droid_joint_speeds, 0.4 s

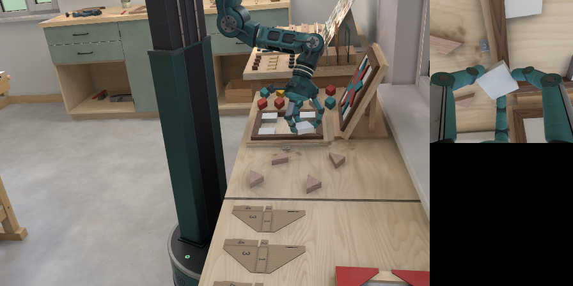R joints -11 -1 80 -36 -96 -63, 339 -16 73, 2 1 -100, 25 97 1, 53, tips 0 -39 152, 24 14 150, -33 19 152. Torso joints 836. Base. Camera 845 -1175 635, -54 73 -43, 83 55 -11

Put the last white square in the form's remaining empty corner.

[-0.28, 0.07, -0.20, 0.49, -0.42, 1.03, 0.74, 0.000, 0.000, 0.000, 0.000, 0.000, 0.000, 0.000, 0.000, 0.000, 0.000, 0.000, 0.000, 0.000]
